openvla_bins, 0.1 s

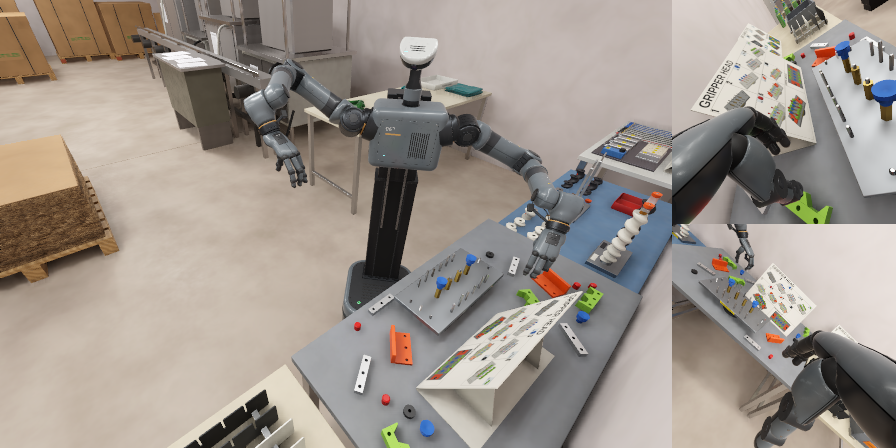R -149 -162 1013, -2 80 60, 72 43 -54, 96, tips 17 -13 122, 29 106 123, 6 107 125, -18 107 121. L 642 141 1033, -3 78 62, 54 -51 67, 48, tips 17 -14 124, 26 -79 125, 6 -79 125, -13 -40 66. Base. Camera 898, 2 -79 -61

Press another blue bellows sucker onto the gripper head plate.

128 128 128 128 128 128 255 128 128 128 128 128 128 128 128 128 128 128 128 138 134 126 130 117 120 128 128 128 128 128 128 128 128 128 128 128 128 128 128 128 128
